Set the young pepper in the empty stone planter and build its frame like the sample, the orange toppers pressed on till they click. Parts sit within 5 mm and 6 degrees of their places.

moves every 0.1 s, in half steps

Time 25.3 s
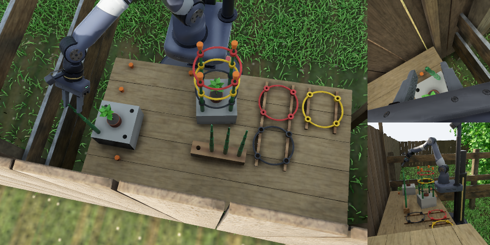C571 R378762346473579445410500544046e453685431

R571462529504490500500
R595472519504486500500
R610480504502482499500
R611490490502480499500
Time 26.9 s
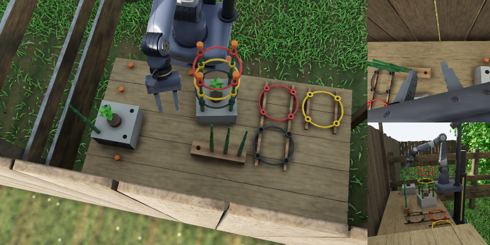C571 R470757339510580441401502486046e480677450

R613510480499476498500
R606514479497476499500
R595518479498478501500
R576522479498482501500
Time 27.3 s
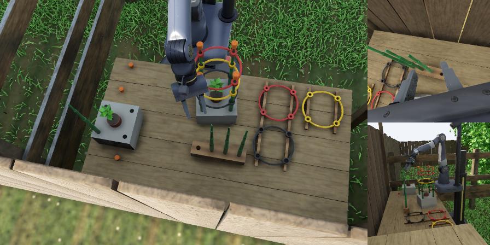C571 R493760335519580443405501469046e481678445

R556524479498486501500
R531518485498492501500
R512508493
hold
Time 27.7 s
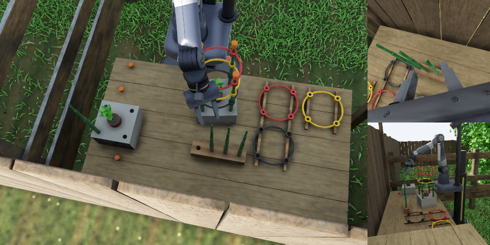C571 R502764331523580444407500463046e482678440

hold
hold
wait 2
R496500502
hold
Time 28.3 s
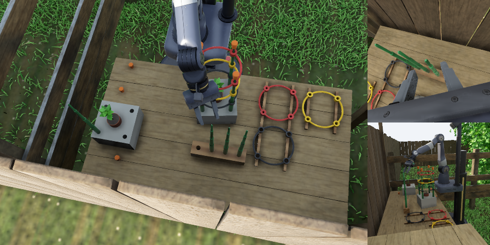C571 R501764331523580444407500463046e482678440

hold
hold
R505520487
R511540474
R512544471
